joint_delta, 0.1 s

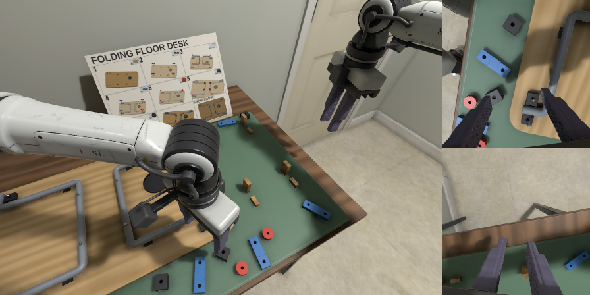R joints 99 51 -100 77 -84 89 -65, 537 -365 163, 0 0 -100, -100 1 0, 31. L joints 91 13 -100 114 -93 81 51, 318 0 91, 0 1 -100, 77 63 1, 78. Torso joints 373. Base. Camera 148 -11 540, 66 -10 -74, -14 -99 0

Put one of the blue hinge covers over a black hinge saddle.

R493467503439503501517500 L488410505446498499432500 B500500500
